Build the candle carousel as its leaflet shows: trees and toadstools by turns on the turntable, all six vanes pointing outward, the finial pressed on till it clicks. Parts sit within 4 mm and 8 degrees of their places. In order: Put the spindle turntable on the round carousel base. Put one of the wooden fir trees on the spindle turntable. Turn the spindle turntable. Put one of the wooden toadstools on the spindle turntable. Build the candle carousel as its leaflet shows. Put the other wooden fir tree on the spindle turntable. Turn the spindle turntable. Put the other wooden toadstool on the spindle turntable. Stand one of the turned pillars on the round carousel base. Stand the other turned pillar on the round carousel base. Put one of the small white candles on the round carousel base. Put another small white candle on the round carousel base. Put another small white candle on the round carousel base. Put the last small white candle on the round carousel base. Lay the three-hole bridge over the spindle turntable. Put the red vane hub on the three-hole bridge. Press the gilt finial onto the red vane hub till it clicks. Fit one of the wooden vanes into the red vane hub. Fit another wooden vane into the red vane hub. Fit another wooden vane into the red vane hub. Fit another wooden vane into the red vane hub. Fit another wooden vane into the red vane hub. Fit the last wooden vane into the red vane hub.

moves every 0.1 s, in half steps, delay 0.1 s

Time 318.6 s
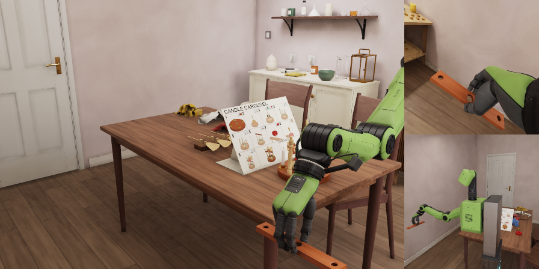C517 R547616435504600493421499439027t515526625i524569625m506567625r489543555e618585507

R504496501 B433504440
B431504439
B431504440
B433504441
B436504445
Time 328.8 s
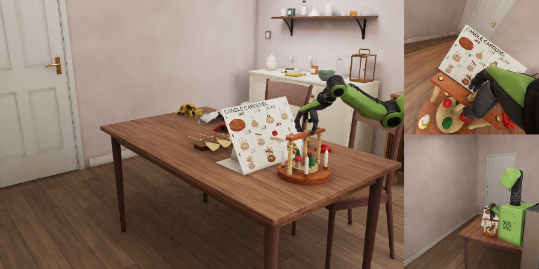C517 R606618635496600496434500576043t515518624i523577625m507577625r490540565e690604633

R500430500t501508499i500496500m500496500r500500498
R499422506500502500500t500501500i500500501m499500500r500501500
R501438536503510504500t500505499i500497500m500497500r500501499
R501466566505518509500t499496500i501500500m500501500r500500502
R500508577508522515500
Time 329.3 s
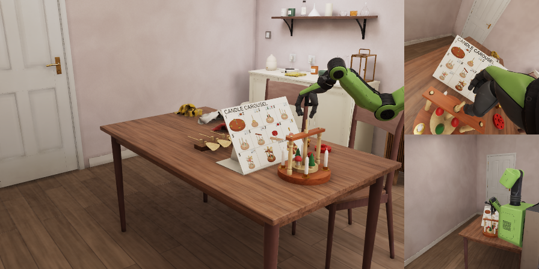C517 R606602640493600498439497579034t515524624i523574625m506573625r490541565e685597635

R500544573506522517500i500501500
R500562559506516517500
R500560546504510518500
R503544538504506514500
R502528532503504510500
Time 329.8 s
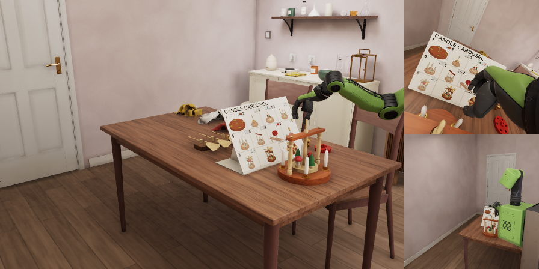C517 R605614657479598505453485587039t515520624i524574625m506575625r490540566e694599646

R501514520
hold
R500500500500500500500
hold
B500500499
B502500491
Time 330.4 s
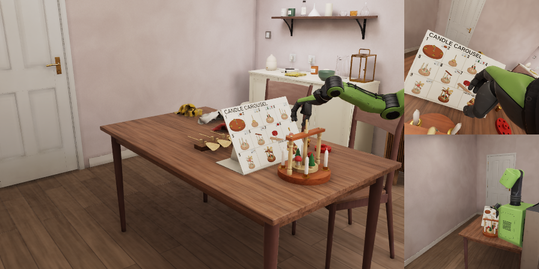C517 R605616660476597506454483587039t515520624i524574625m506575625r490540566e697600649

B506500475
R502500502 B511500458
B514499444
R500500502500500500500 B516499435
B517499432
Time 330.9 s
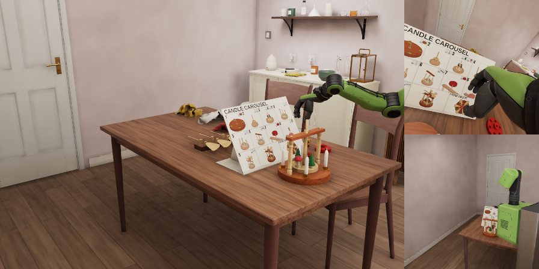C517 R615616681477597510467482593039t515520624i524574625m506575625r490540566e706599659

B516499435
B514499442
B511499454
B508500470
R500500498 B504500487
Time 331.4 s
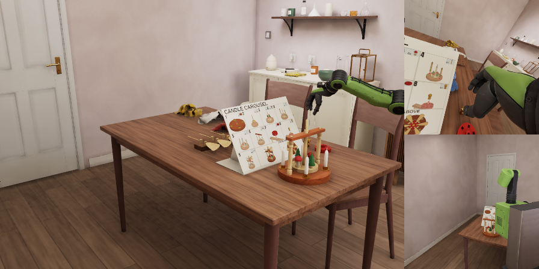C517 R634616709479597514486482597039t515520624i524574625m506575625r490540566e717599668

R497500496
hold
hold
hold
hold
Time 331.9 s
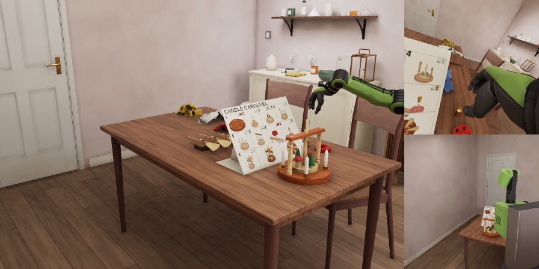C517 R636616712479597515488483598039t515520624i524574625m506575625r490540566e718600669

R506514497497502496500
R513530494495502493500
R519548493495504491500
R524558495492506489500
R528570496490510485500
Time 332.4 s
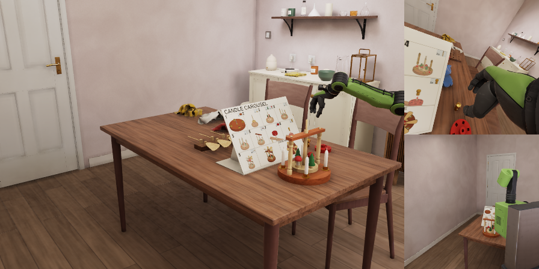C517 R639624711485598512489487598039t515520624i524574625m506575625r490540566e720602667

R530582496488512485500
R528584498488510487500
R526580501488510489500
R522568501491506491500
R518558500495502493500
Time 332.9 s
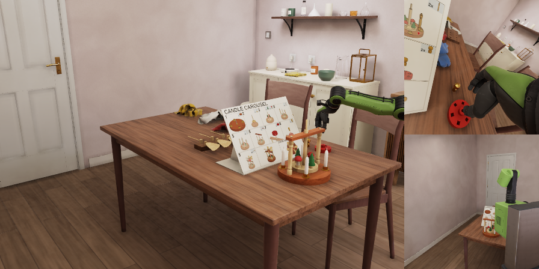C517 R647645710498600502497498600039t515520624i524574625m506575625r490540566e721606664

R516542498497502496500
R512530498498500498500
R506514499500500498500
hold
R500500498
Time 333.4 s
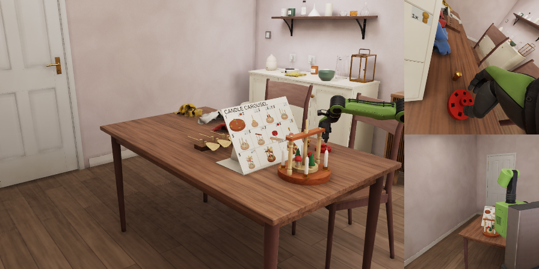C517 R650653710501600500498500600039t515520624i524574625m506575625r490540566e722608663

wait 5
R500500502
hold
hold
hold
R500508500500498500500
R498520500500494502500
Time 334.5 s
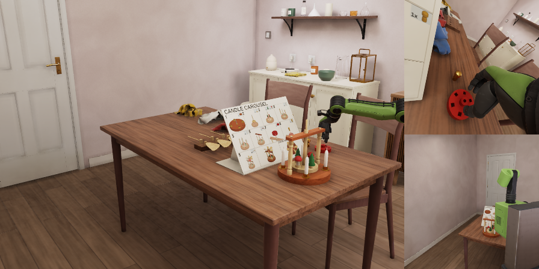C517 R650654710501600500498500600039t515520624i524574625m506575625r490540566e722608663

R498528500500492502500
R500528500500492500500
R500524500500492500500
R500518498500494500500
hold
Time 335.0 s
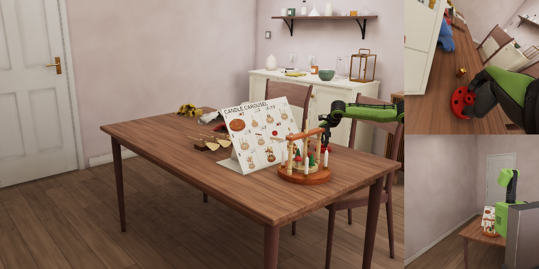C517 R650660710500600500492500600039t515520624i524574625m506575625r490540566e723609661

hold
R500500500
hold
Rt500504500i500497500m500497500
Ri500496500m500496500
Ri500496500m500496500
Rt500503500i500496500m500496500
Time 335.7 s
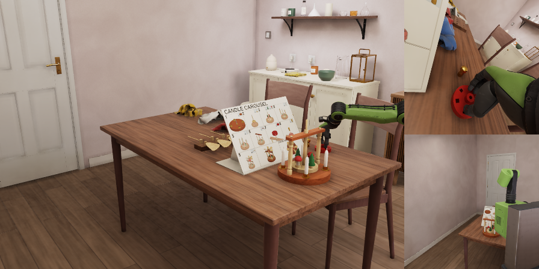C517 R650661710500600500490500600034t515523624i524572625m506572625r490540566e723609661

Rt500503500i500496500m500496500
Ri500496500m500496500
Rt500503500i500496500m500496500
Ri500496500m500496500
Rt500503500i500496500m500496500
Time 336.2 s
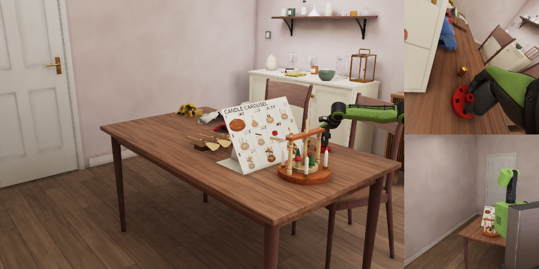C517 R650661710500600500490500600024t515526624i524565625m506566625r490540566e723609661

Rt500503500i500496500m500496500
Rt500503500i500496500m500496500
Rt500503500m500496500
Rt500499500i500501500m500496500
Rt500502499i500498499m500500499r500500499
